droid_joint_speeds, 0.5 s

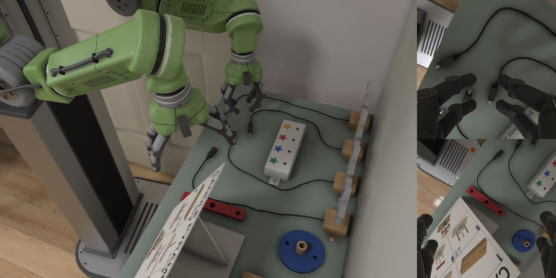R joints 5 -60 92 85 125 155 82, 351 -179 251, 3 16 -99, 84 53 12, 126, tips 18 -74 147, 18 74 147, -18 74 147, -18 -74 147. L joints -11 -41 68 67 144 114 -2, 379 133 70, 0 -2 -100, 91 41 -1, 25, tips 18 20 147, 18 -20 147, -18 -20 147, -18 20 147. Torso joints 814. Base. Camera 545 -598 782, -24 62 -75, 96 28 -7

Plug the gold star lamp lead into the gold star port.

[0.00, 0.00, 0.00, 0.00, 0.00, 0.00, 0.00, 0.00, 0.000, 0.000, 0.000, 0.000, 0.000, 0.000, 0.000, 0.000, 0.000, 0.000, 0.000, 0.000, 0.02, 0.23, -0.13, -0.23, 0.08, -0.16, -0.36, 0.80, 0.000, 0.000, 0.000, 0.000, 0.000, 0.000, 0.000, 0.000, 0.000, 0.000, 0.000, 0.000, 0.000, 0.000, 0.000, 0.000]
